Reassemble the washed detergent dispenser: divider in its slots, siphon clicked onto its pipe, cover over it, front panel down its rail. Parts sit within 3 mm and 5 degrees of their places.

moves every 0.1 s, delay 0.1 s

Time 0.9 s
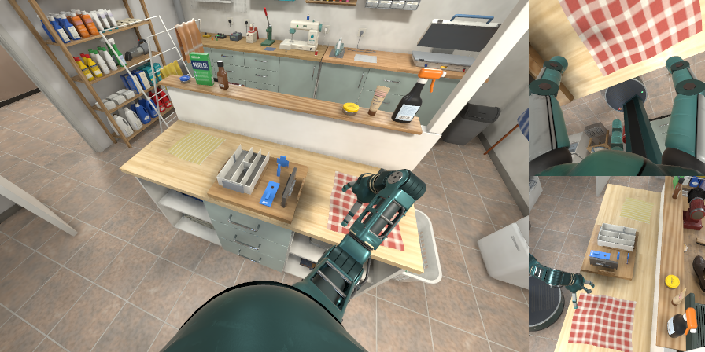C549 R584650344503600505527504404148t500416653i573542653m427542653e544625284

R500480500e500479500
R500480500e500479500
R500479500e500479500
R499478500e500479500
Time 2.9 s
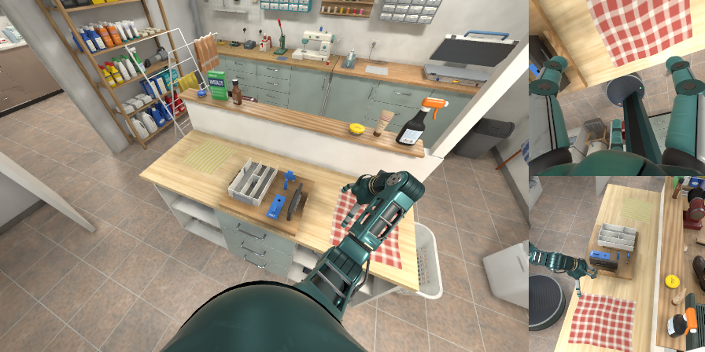C549 R584652344503600505527504404148t500416653i573542653m427542653e544625283

R498500502 B519501560
B522501567
B524502573
R499500501 B525502578
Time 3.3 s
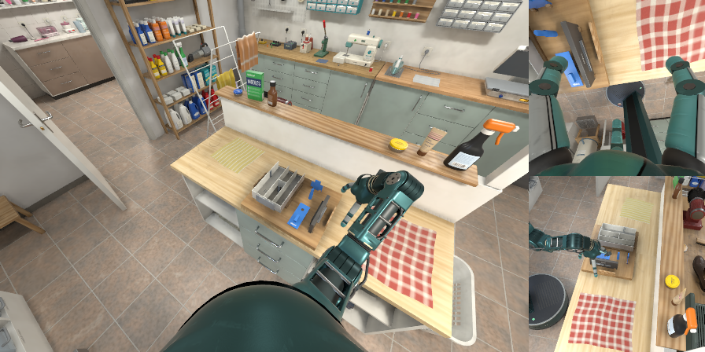C549 R583652344503600505527504404148t500416653i573542653m427542653e545625281

B525502580
B526502581
B526502581
B525502579
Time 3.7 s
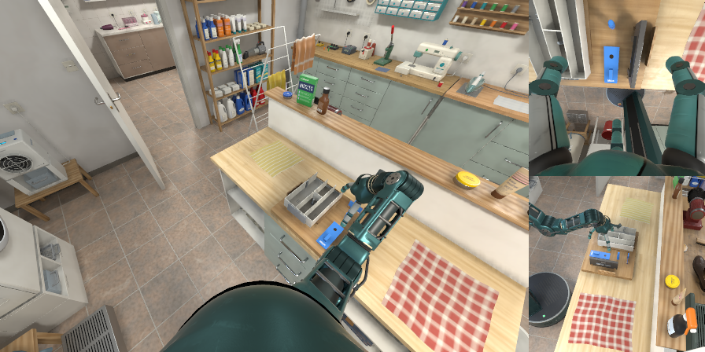C549 R583652344503600505527504404148t500416653i573542653m427542653e545625281

B524502576
B523502571
B521502564
B518501556
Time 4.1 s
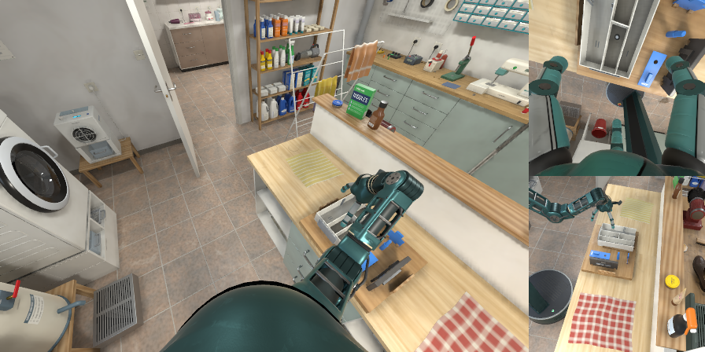C549 R583652344503600505527504404148t500416653i573542653m427542653e545625281

B515501548
R501499498 B513501539
B510501530
R501500498 B506501518
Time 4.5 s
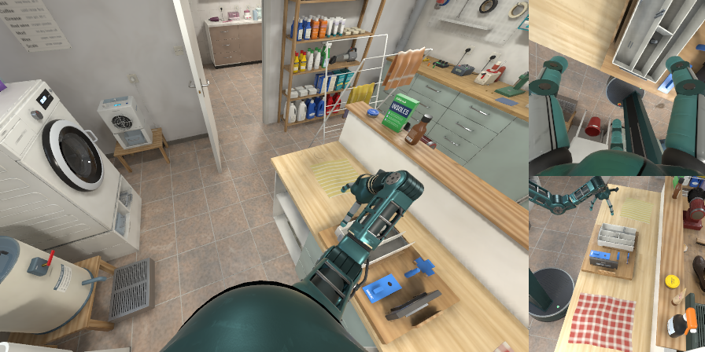C549 R584652344503600505527504404148t500416653i573542653m427542653e544625282

hold
R501499498 B501501496
R501499498 B503501486
B506500475
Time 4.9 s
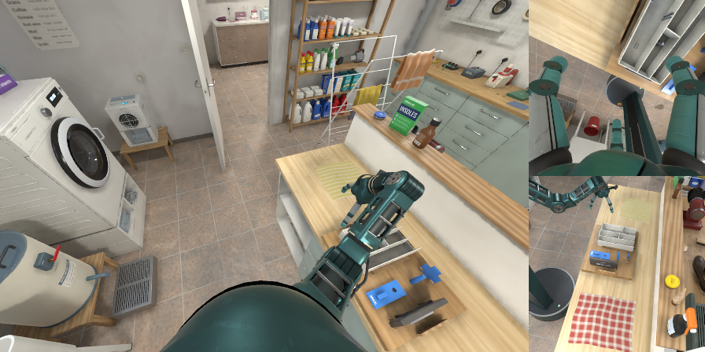C549 R584652344503600505527504404148t500416653i573542653m427542653e543625284

R501501501 B509500465
B512500455
R501500501 B515500446
B516500437
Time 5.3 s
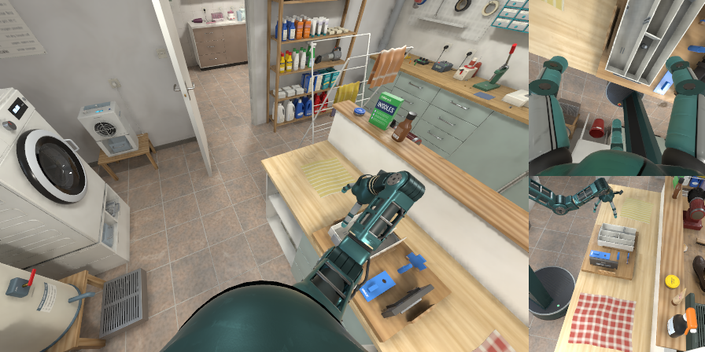C549 R584652343503600505527504404148t500416653i573542653m427542653e543625283

R501500499 B518499430
B519499424
B521499420
R500500500 B522499416
